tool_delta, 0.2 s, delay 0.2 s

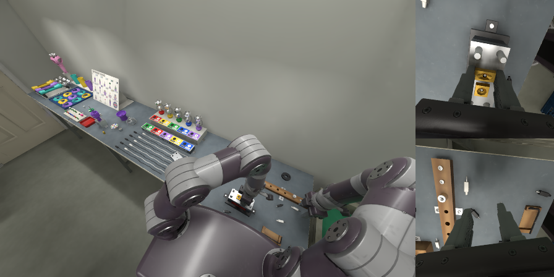R 464 738 174, -1 100 0, -25 0 -97, 42. L 196 775 236, 0 100 0, -51 0 -86, 34. Base. Camera 867, 0 76 65, 100 0 0

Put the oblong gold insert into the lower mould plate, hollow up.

R500500500500500500500 L500500502500500500550 B500500500
